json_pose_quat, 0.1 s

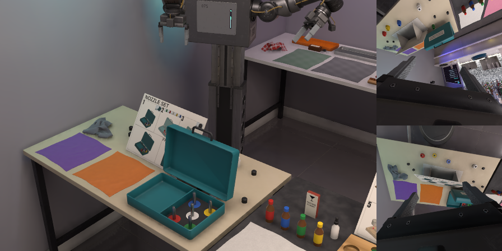R 520 -84 552, 0 0 -100, 0 100 0, 110. L 490 483 607, 59 -47 -65, 79 50 35, 110. Base. Camera 2462 703 1230, -83 -31 -47, -34 94 -2
{"right": {"position": [0.520, -0.084, 0.552], "rotation": [0.000, 0.000, -1.000, 0.000], "gripper": 0.110}, "left": {"position": [0.490, 0.483, 0.607], "rotation": [0.414, 0.499, 0.760, -0.040], "gripper": 0.110}, "base": [0.000, 0.000, 0.000]}

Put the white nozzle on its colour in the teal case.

{"right": {"position": [0.521, -0.084, 0.552]}, "left": {"position": [0.498, 0.453, 0.610], "rotation": [0.515, 0.579, 0.633, -0.006]}}
